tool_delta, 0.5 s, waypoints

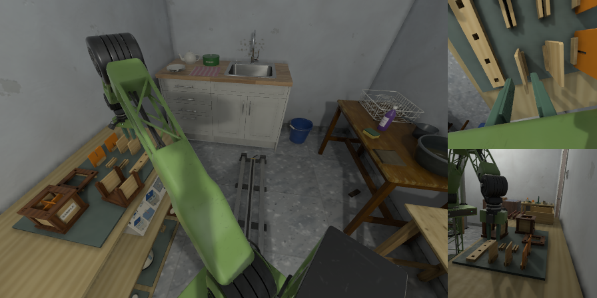R -542 656 878, 0 100 0, -98 0 19, 32. Base. Camera 767, 0 64 76, 100 0 0

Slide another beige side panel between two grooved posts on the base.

R501500546500500499500 B500500500
